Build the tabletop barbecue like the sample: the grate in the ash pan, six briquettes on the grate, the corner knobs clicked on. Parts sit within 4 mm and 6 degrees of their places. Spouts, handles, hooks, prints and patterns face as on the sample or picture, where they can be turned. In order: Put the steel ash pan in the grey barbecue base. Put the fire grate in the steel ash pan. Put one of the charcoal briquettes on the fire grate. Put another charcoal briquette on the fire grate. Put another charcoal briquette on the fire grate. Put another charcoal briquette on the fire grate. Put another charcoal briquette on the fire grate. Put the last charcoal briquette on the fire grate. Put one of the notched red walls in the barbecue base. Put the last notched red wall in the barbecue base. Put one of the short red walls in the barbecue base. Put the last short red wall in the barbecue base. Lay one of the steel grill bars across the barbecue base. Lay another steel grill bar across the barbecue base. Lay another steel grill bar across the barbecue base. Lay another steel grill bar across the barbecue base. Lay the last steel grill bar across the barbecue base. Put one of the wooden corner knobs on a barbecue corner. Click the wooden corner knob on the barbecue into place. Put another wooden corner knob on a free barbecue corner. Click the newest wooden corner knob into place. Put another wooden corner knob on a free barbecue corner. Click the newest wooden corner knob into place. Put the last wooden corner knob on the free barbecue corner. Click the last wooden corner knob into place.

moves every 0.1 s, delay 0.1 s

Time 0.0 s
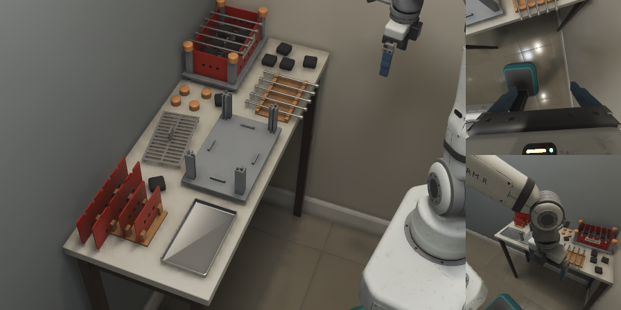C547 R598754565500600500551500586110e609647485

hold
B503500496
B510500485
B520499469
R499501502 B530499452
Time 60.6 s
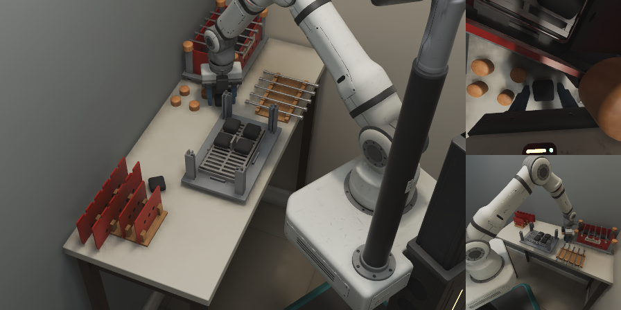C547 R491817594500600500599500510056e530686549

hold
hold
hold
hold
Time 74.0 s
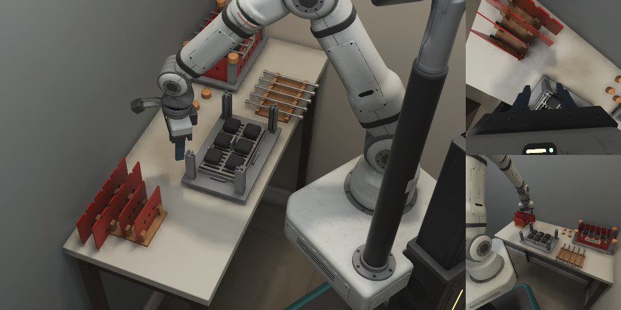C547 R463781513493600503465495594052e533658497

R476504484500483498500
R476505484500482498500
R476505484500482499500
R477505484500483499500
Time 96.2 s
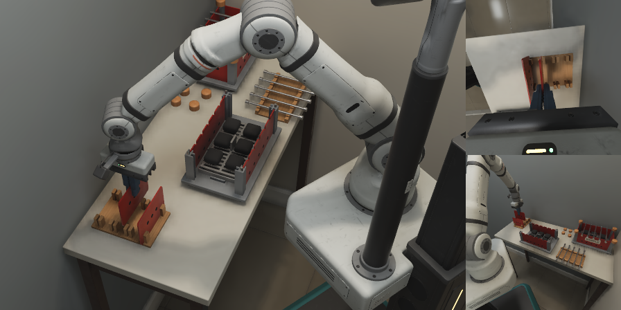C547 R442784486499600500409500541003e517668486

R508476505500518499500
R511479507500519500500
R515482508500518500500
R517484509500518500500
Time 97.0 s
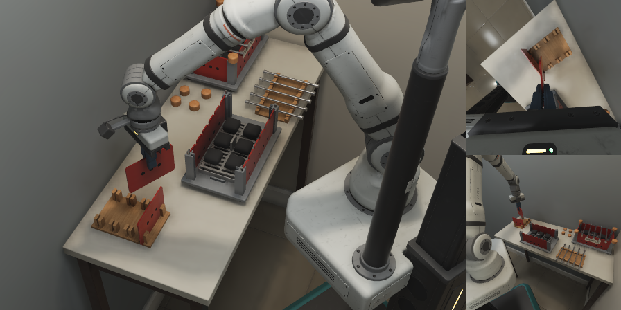C547 R455770494499600500444500583003e532658489

R522494512500518499500
R522495513500519500500
R522496512500519500500
R521497512500518500500
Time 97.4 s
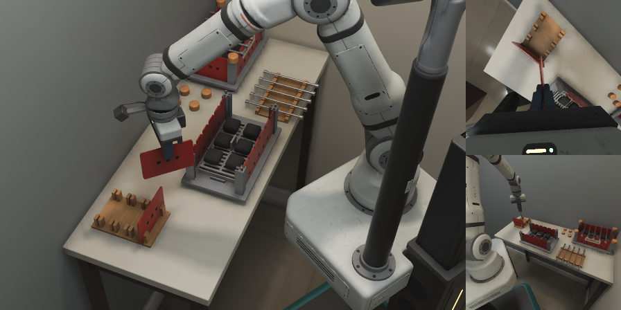C547 R464768499500600499469500595003e539654491

R521498512500518500500
R522499512500518500500
R522499512500518500500
R522499512500518499500
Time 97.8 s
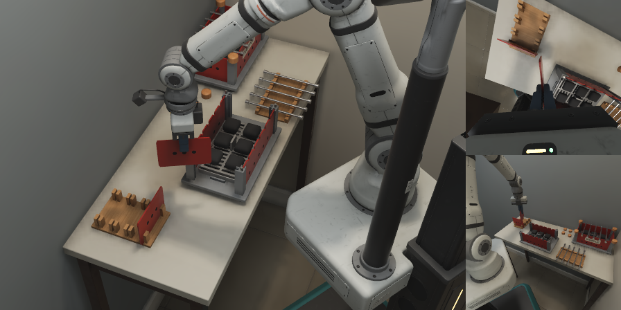C547 R474768504499600499496501600003e546651492

R522500512500518499500
R522501512500518500500
R521501512501518500500
R520501511501517500500
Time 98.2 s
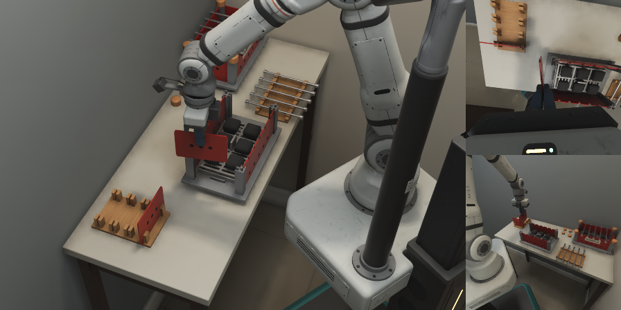C547 R483769509499600500523500597003e552648493

R516501509500513500500
R512501506500509500500
R506500503500505500500
hold
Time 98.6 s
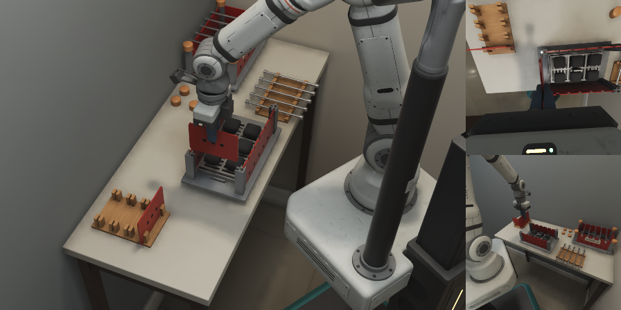C547 R488769512499600500537500593003e555647494

R500499500
hold
R500500500
R500508500
R500516499
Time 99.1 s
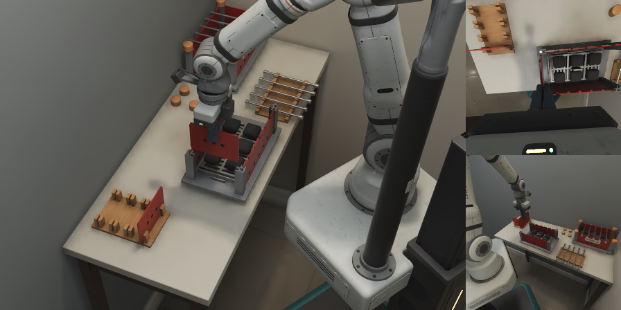C547 R488771512499600500537500593003e554648494

R500517499
R500513500
R500511500
R500514500
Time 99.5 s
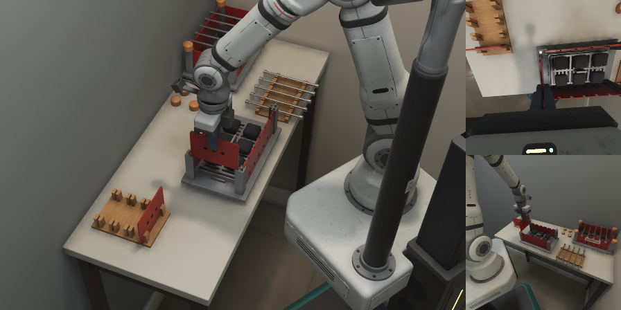C547 R488777512499600500537500593003e549650496

R500522500
R500529500
R500532500
R500531500
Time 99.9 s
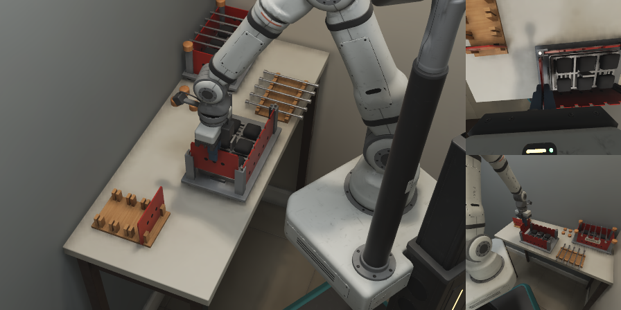C547 R488789512499600500537500593003e540654498

R501524500
R501516500
R501507500
R500502500
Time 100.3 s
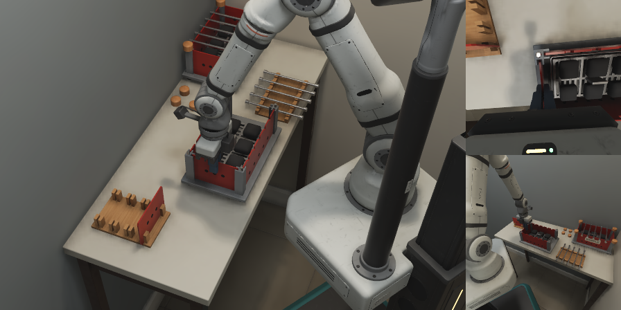C547 R488797512499600500537500593003e533658500

hold
hold
R500500500500500500519
hold
hold
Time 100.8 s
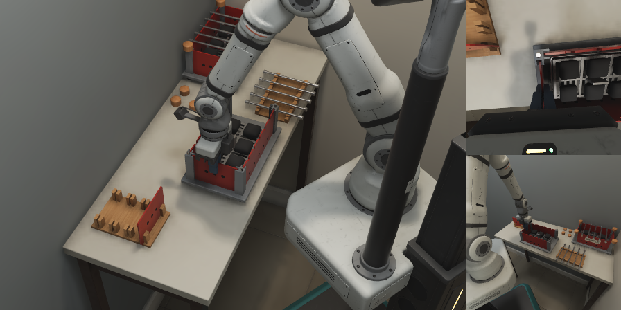C547 R488797512499600500537500593008e533658500

hold
hold
hold
R500493499
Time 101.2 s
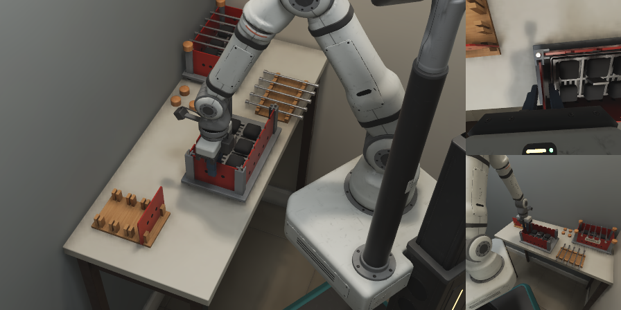C547 R488797512499600500537500593022e533658500

R500481500
R500473499500497500500
R498471498500492500500
R494476495500486500500
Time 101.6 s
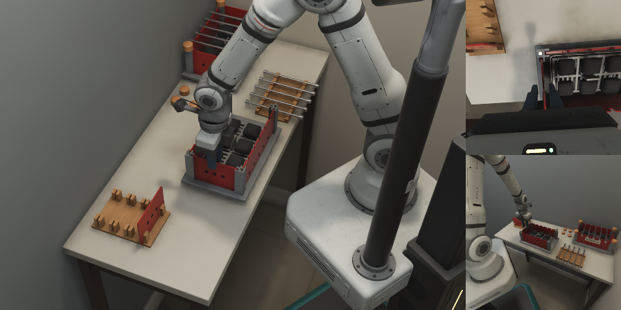C547 R488788512499600500532500595022e541653498

R489483492500483500500
R486490489500482500500
R484495487500481499500
R483498487500481500500
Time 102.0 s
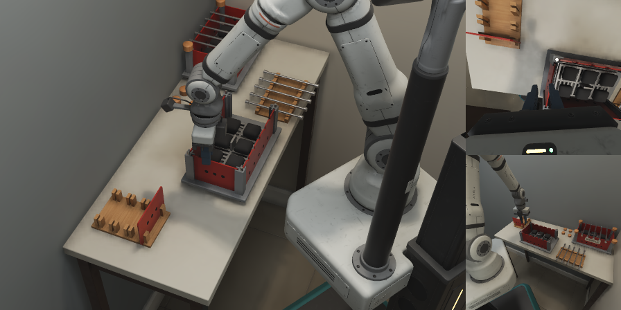C547 R482782507500600500506500600022e542653495

R483500487500481500500
R484501487500481500500
R484502487500481500500
R484503487500481500500
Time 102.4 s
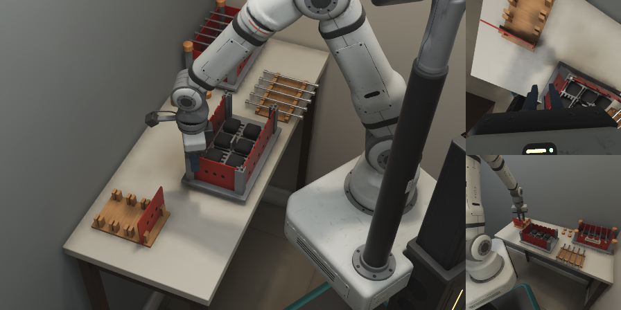C547 R475783502500600500477500597022e537655493

R484503487500481500500
R483503487500481500500
R484504487499481500500
R484505487499482500500
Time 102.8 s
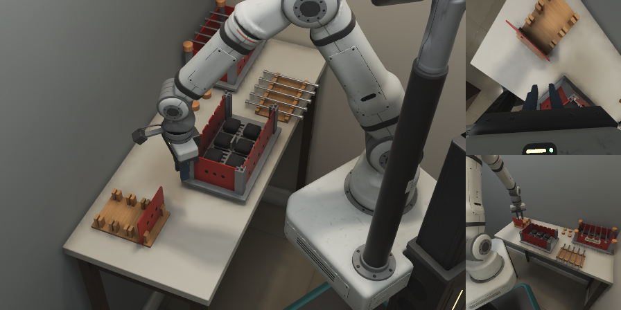C547 R468784496500600500450500587022e532658491

R484505487500482500500
R484505487500481501500
R484505487500481501500
R484505487500481500500
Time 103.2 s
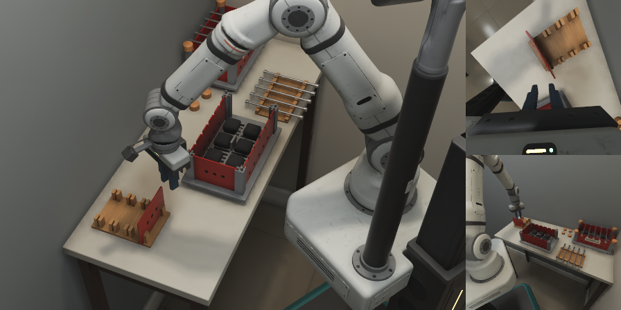C547 R461787490500600500428500570022e526661488

R484505487500481500500
R484506488500482500500
R485506488500482500500
R487505489500484500500
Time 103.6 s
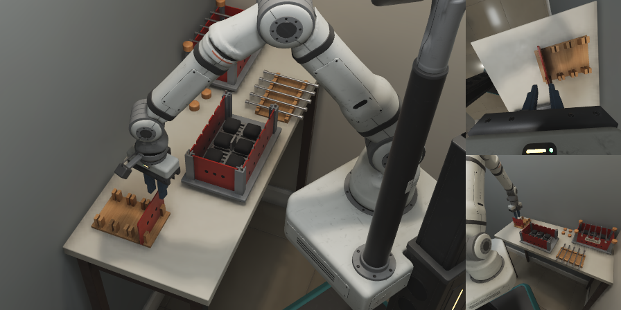C547 R454789485500600500412500547022e521665486

R490504492499488501500
R494502495499493501500
R498501498500497500500
hold
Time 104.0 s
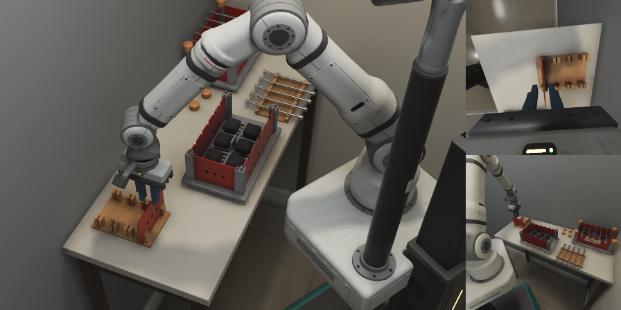C547 R451790482500600500407500536022e519667484

hold
hold
R500511500
R500523500
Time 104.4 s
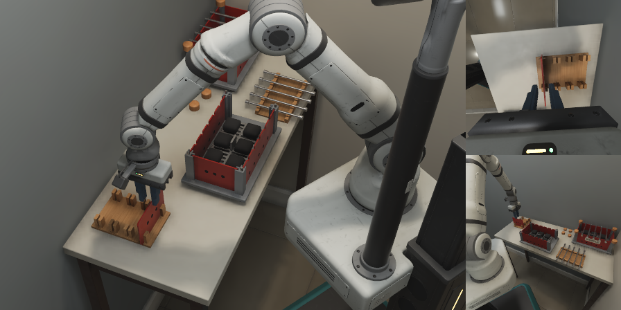C547 R451792482500600500407500536022e518668484

R499527500
R499522500
R500512500
hold
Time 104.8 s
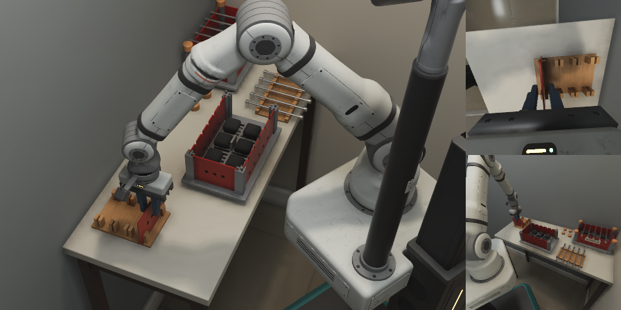C547 R451801482500600500407500536022e513673484

hold
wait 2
R500500500500500500478
hold
hold
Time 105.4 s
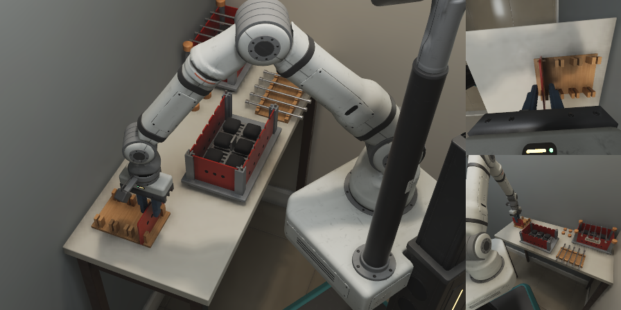C547 R451801482500600500407500536014e513672484

hold
hold
hold
R500498500
R500487500
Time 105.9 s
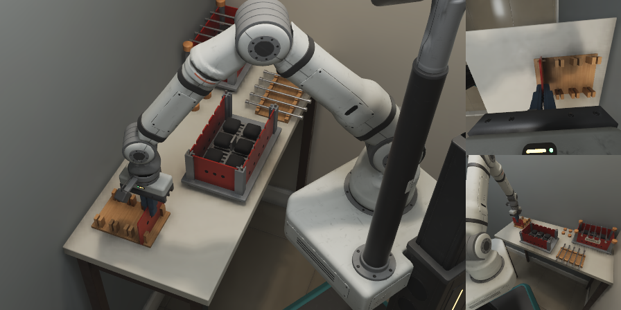C547 R451801482500600500407500536003e513672484

R501474500500501500500
R502461501500505501500
R503454504500510500500
R508453512500515500500
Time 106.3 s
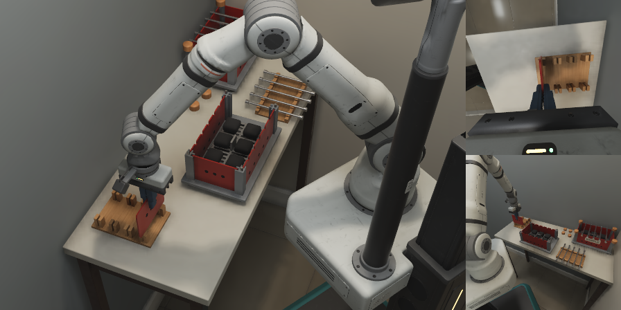C547 R452789483499600500409499541003e521665485

R514458520500518500500
R520466527500519500500
R523473533500519499500
R525480536500519499500
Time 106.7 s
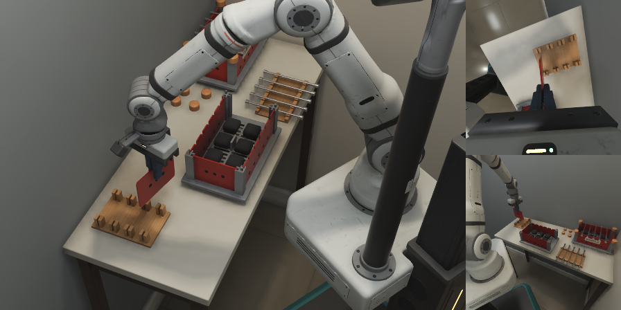C547 R458773492499600500423500563003e534656490

R526484538500519500500
R527487539500519500500
R527490539501519500500
R527494539501519499500
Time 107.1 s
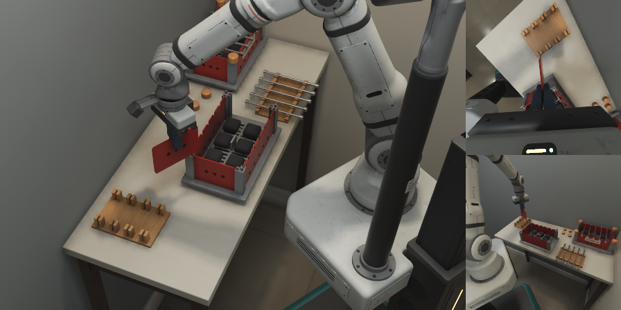C547 R470766509500600499444500583003e544651495

R528496540500518499500
R528497540500518500500
R528498540501519500500
R528499540501519500500
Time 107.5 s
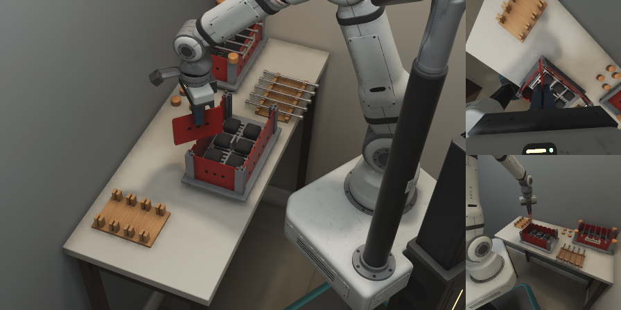C547 R481765526499600499469500595003e552649500

R528501540500519500500
R528502540500519500500
R527502540500519499500
R527503540501519499500
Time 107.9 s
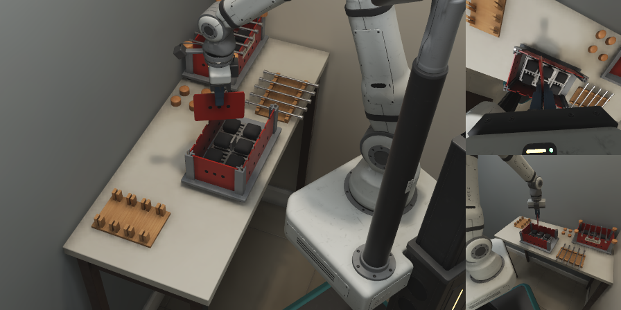C547 R494766543499600499497501600003e556649505

R527504540501519500500
R527505539501518500500
R526505537500517500500
R521505530500514500500
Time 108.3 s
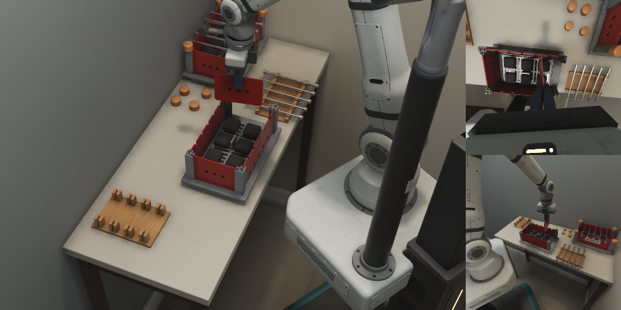C547 R506768560500600500525500597003e558650512

R514503521500510500500
R507501511501505499500
hold
R500500500500500500500
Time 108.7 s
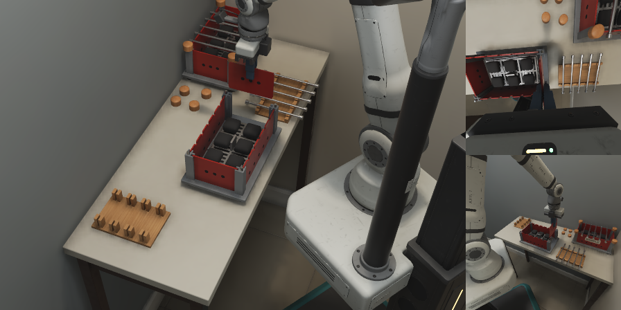C547 R511769568500600500537500593003e559650515

R500499499
hold
hold
hold
R500508500
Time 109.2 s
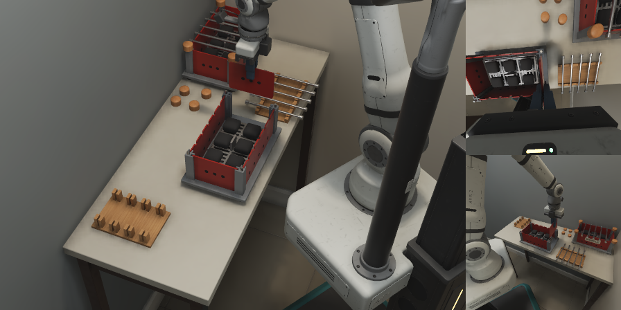C547 R511769568500600500537500593003e559650515

R500517500
R500518500
R500513500
R500511499
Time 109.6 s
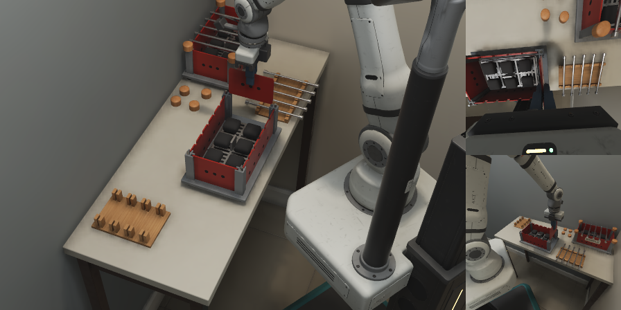C547 R511776568500600500537500593003e556652518

R500513500
R500522500
R500529500
R500532500
